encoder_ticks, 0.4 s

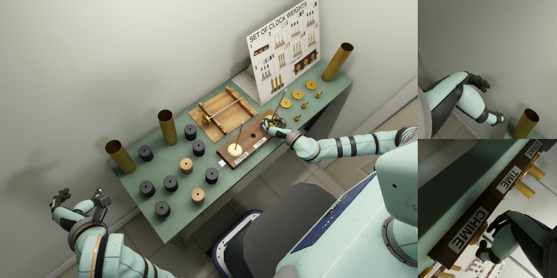R joints -2 50 -45 111 -51 -56 40, 407 -301 53, 77 -61 -20, 62 79 -1, 11, tips 14 23 91, 15 56 92, 6 37 62. L joints 23 17 27 136 58 -121 106, 468 353 322, 63 -44 -64, -57 -82 0, 58, tips 13 -4 104, 20 -74 106, 6 -74 105. Torso joints 280. Base. Camera 186 235 866, 34 -31 -89, -65 -76 2
2029,2613,1532,3316,1463,1408,2499,11,14,23,91,15,56,92,6,37,62,2304,2238,2358,3591,2709,668,3249,58,13,-4,104,20,-74,106,6,-74,105,280,0,0,2048

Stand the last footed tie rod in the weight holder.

2012,2578,1557,3399,1633,1343,2388,11,15,23,91,15,56,92,6,37,62,2304,2238,2358,3591,2710,669,3249,58,13,-4,104,20,-75,106,6,-75,105,280,0,0,2048
